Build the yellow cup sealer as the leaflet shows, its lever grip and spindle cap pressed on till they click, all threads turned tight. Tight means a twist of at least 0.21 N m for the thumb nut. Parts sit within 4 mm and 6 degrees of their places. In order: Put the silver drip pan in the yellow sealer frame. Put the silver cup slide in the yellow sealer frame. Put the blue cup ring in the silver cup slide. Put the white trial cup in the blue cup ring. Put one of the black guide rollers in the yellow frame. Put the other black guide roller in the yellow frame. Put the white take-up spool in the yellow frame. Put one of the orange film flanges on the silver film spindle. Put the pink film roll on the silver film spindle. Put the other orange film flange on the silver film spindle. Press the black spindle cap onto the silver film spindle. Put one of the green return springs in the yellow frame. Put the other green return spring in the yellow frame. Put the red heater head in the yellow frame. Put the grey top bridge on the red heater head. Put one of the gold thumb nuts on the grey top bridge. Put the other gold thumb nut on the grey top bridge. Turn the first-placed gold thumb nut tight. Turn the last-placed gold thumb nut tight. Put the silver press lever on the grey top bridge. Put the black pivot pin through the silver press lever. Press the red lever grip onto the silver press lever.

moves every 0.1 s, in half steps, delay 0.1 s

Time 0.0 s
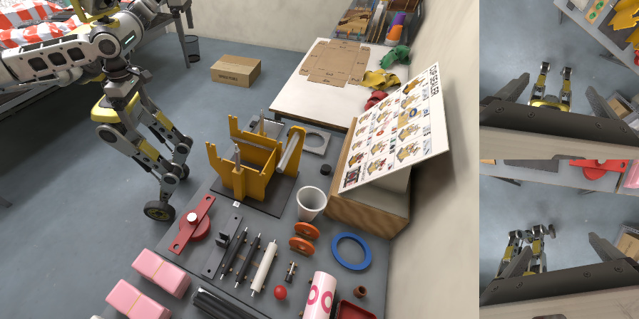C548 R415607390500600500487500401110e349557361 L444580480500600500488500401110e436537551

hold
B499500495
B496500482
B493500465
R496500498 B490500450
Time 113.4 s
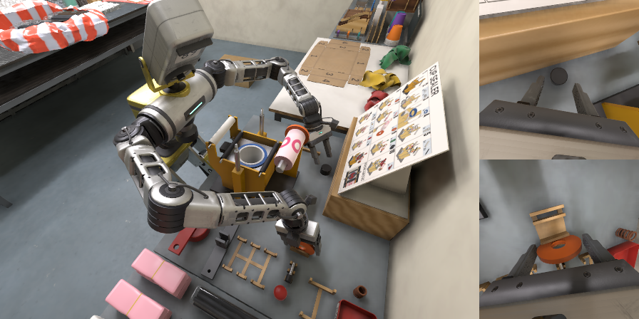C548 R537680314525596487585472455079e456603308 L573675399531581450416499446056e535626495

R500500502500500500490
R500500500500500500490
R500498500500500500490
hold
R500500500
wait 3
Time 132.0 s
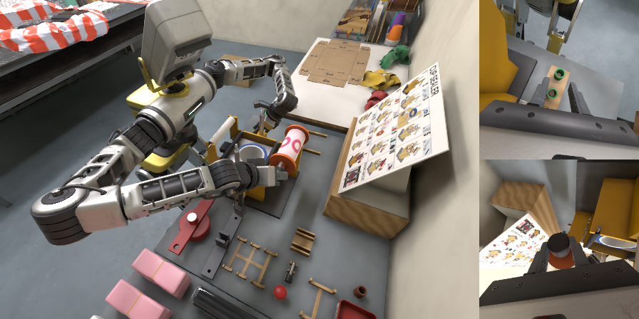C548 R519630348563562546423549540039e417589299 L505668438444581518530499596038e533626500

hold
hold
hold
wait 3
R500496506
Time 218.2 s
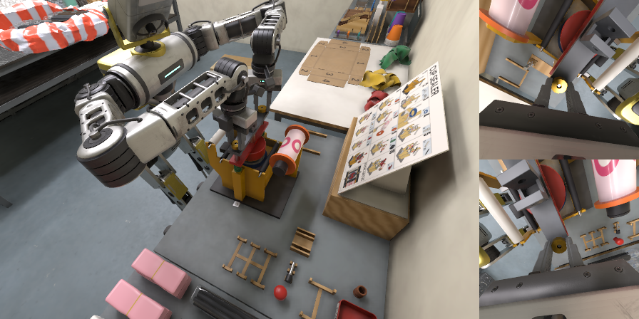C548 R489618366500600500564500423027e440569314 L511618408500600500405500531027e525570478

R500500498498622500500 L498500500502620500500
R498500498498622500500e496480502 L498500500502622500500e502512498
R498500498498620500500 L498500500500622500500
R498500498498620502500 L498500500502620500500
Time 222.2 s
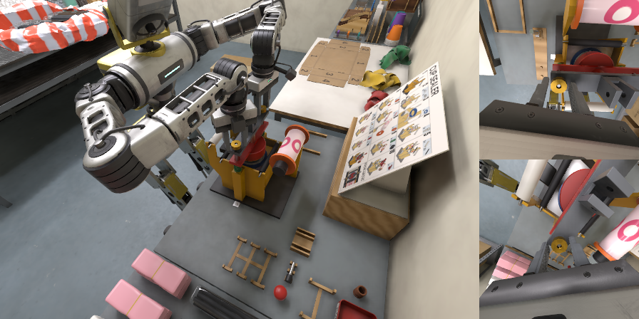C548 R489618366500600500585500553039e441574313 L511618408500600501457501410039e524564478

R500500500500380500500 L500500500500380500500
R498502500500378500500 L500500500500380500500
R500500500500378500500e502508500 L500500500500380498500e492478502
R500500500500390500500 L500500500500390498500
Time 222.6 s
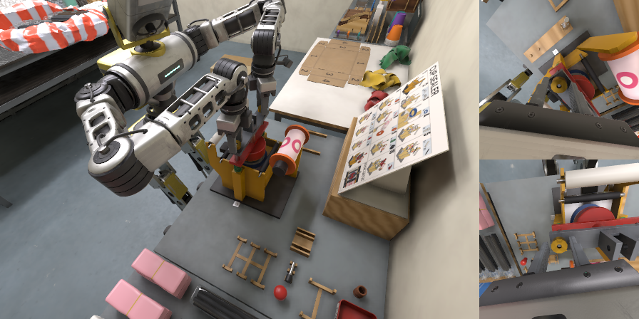C548 R489618366500600500512500599039e441577313 L511618408500600501543501410039e523560479

R500498500500408500500 L500500500500408500500
R500500500500438500500 L500500500500438500500
R500500500500472500500 L500500500500470500500
R500500500500492500493 L500500500500492500493
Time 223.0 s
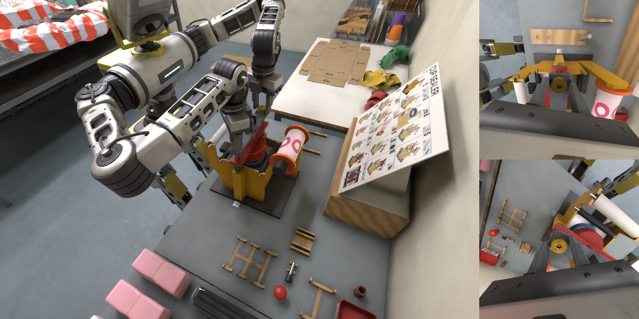C548 R489618366500600500465500594039e442578313 L511618408500600501580500440039e522558479

hold
R500500500500502500493
L500500500500502500493
R500500500500500500493
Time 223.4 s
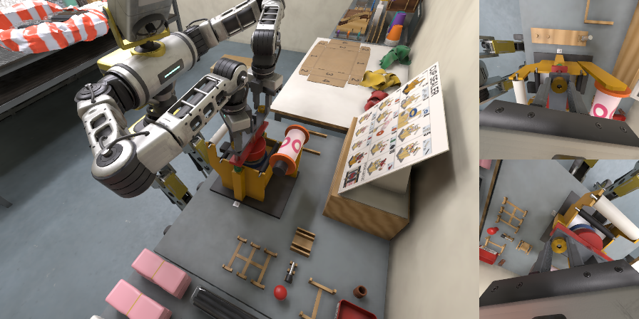C548 R489618366500600500465500594027e442578313 L511618408500600501580501440027e522558479

L500500500500500500493
hold
R500500500500500500504
R500500500500524500500 L500500500500524500504
R500500500500568500500e496490498 L500500500500568500500e502506502
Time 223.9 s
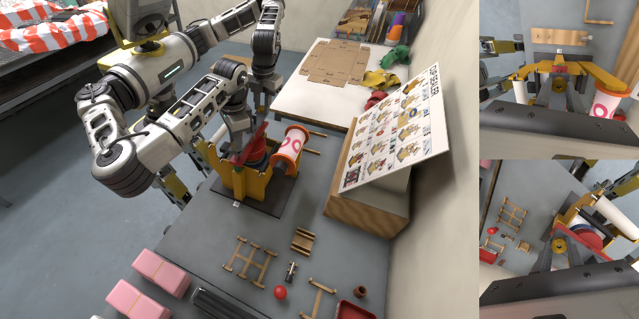C548 R489618366500600500466500594027e442578313 L511618408500600501579501438027e522559478

R500500500500602500500 L500500500500602500500
R500500500500616500500 L500500500500616500500
R500500500500618500500e496484500 L500500500500618500500
R500500500500620500500 L500500500500620500500e506516502
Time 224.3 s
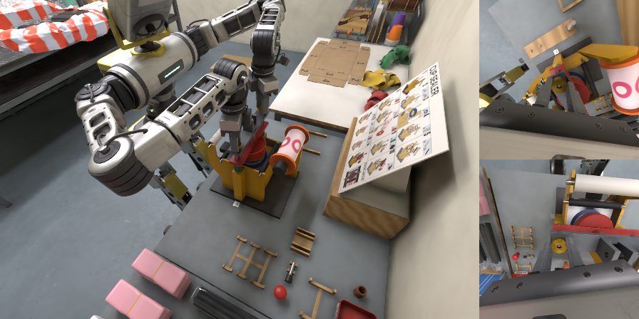C548 R489618366500600500528500596027e441577313 L511618408500600501527501404027e523561479

R500500500500620500500 L500500500500620502500
R500500500500620500500 L498500500500620502500
R500500500500620500500 L498500500500620500500e504516500
R500500500498622500500 L498500500500620500500
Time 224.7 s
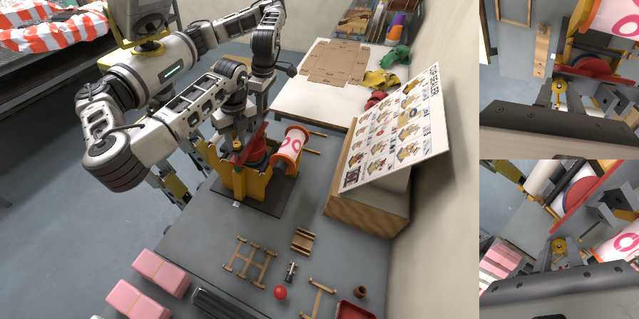C548 R489618366500600500596500529027e440573313 L511618408500600500435500424027e524566479

R502500498498622500500 L498500500500622500500
R500500498498620500500e496482502 L498500500500622500500e504514498
R500500498498620500500 L498500500500620500500
R500500498498620500500 L498500500502620500500
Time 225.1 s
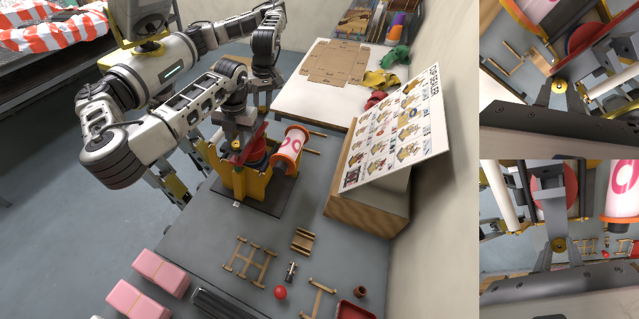C548 R489618366500600500583500445027e440570314 L511618408500600500400500503027e525570479

R500500498498620500500e496484502 L498500500502620500500e504512496
R500500498500622500500 L498500500500620500500
R500500498500622500500 L498500500500622500500
R500500498498620500500e496482502 L498500500502622500500e502510496
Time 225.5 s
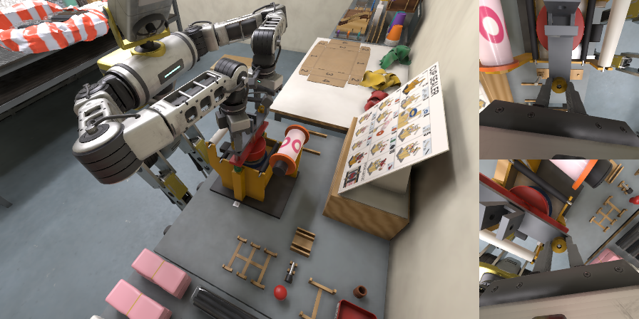C548 R489618366500600500510500400027e439567314 L511618408500600500438500579027e526573478

R498500498500620500500 L498500500502620500500
R498500498500620500500 L498500500500620500500
R498500498500620500500e496480504 L498500500500622500500e500510498
R498500498500620500500 L498500500502622500500
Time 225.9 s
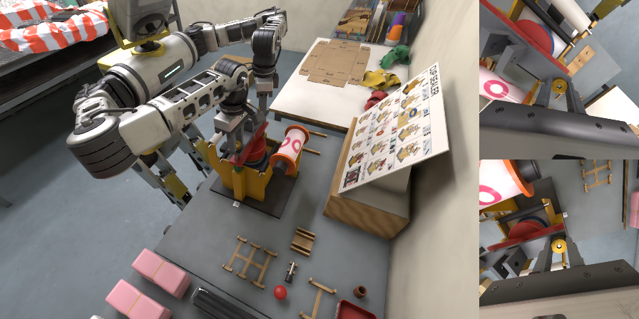C548 R489618365500600500438500422027e438565314 L511618408500600500511500599027e526575478

R498500498500616500500 L498500502502616500500
R498500498500608500500e496480506 L498500502502606500500
R498500498500580502500 L498500502502580500500
R498500500500542502500 L498500502500542500500
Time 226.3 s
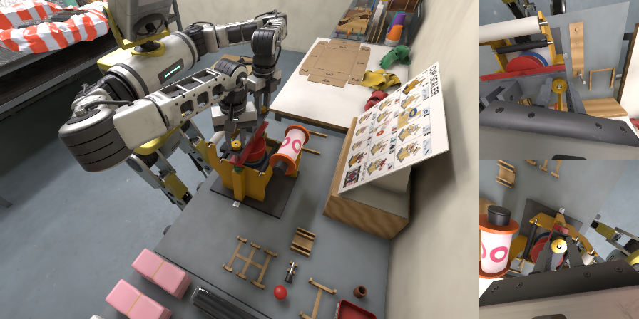C548 R489618365500600500400500500028e437560315 L511618408500600500585500553028e527578477

R498500500500516500504
L500500500500504500504
hold
hold
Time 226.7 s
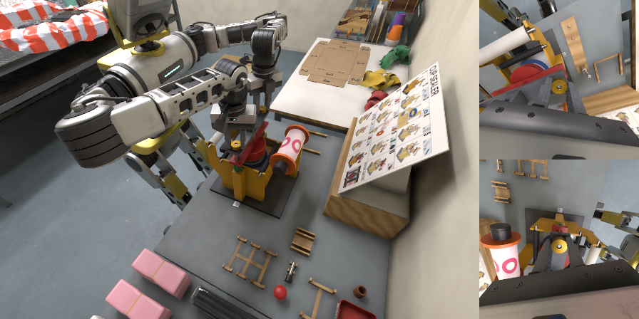C548 R489618365500600501401500511028e437560315 L511618408500600500589500545028e527578477

hold
R498500500498502500511 L500500500500504500511
hold
R500500500500500500500
hold
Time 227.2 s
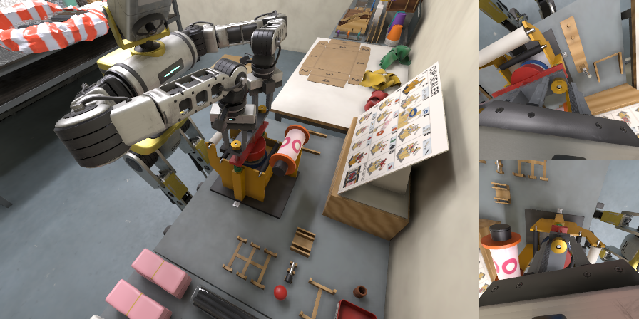C548 R489618365500600500401500512039e437560315 L511618408500600500590500543039e527578477

R500488500 L500488500
R500468500 L500468500
R502462500500496500500 L500462500500496500500e496472496
R502472498500488500500 L500474500500492500500e496474500
